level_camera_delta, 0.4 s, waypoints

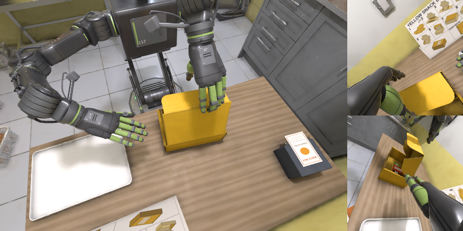R -190 502 201, 5 100 -1, 99 -5 -10, 30, tips 56 104 75, 27 144 97, 4 154 102, -18 144 97, -40 124 85. L 69 367 264, 1 100 2, -35 -1 94, 96, tips 15 12 123, 21 -102 125, 4 -106 125, -13 -107 122, -28 -105 102. Base. Camera 1447, 1 89 46, 100 -1 0

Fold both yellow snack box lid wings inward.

R500500500500500500499t499501499i500501499m500500500r500500500l500501499 L500505497500504500481t500487501i500510500m500514500r500513500l501509505 B500500500
